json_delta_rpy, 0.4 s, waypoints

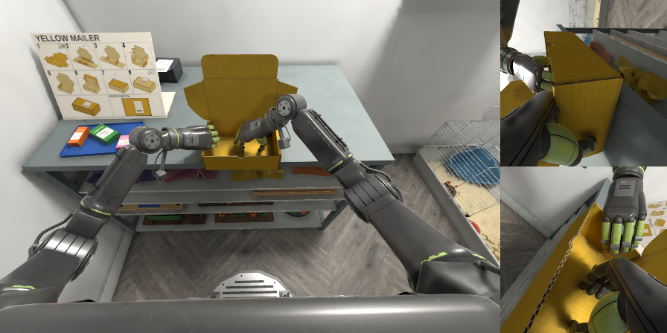R 547 -14 18, 16 0 -99, 6 100 1, 46, tips 15 17 124, 20 77 126, 4 77 125, -12 78 122, -28 80 109. L 573 141 38, 75 -8 -65, 10 99 0, 7, tips 20 -40 124, 21 -62 124, 4 -62 124, -13 -60 121, -28 -63 109. Base. Head -1 54. Camera 92 -1 536, 59 -1 -81, -2 -100 0

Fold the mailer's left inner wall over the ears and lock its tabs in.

{"right": {"position": {"x": -2.0, "y": -0.5, "z": -15.1}, "rotation": {"roll": -2.0, "pitch": 0.3, "yaw": 0.0}, "grip": 0.56, "thumb": {"thumb_x": 0.1, "thumb_y": 0.4, "thumb_z": -0.2}, "index": {"index_x": 3.0, "index_y": 15.8, "index_z": 0.0}, "middle": {"middle_x": 0.0, "middle_y": -0.2, "middle_z": 0.0}, "ring": {"ring_x": 0.0, "ring_y": 0.4, "ring_z": -0.1}, "little": {"little_x": -0.1, "little_y": -0.2, "little_z": 0.0}}, "left": {"position": {"x": 1.6, "y": -2.5, "z": -0.8}, "rotation": {"roll": -0.1, "pitch": -0.8, "yaw": -0.3}, "grip": 0.00, "thumb": {"thumb_x": -1.8, "thumb_y": -22.0, "thumb_z": -10.0}, "index": {"index_x": -0.9, "index_y": 7.5, "index_z": -1.8}, "middle": {"middle_x": 0.0, "middle_y": 3.0, "middle_z": -1.0}, "ring": {"ring_x": 0.9, "ring_y": 2.0, "ring_z": 0.0}, "little": {"little_x": 0.0, "little_y": 0.2, "little_z": 0.0}}, "base": {"forward": -0.2, "left": 0.0, "turn_left": 0.0}}
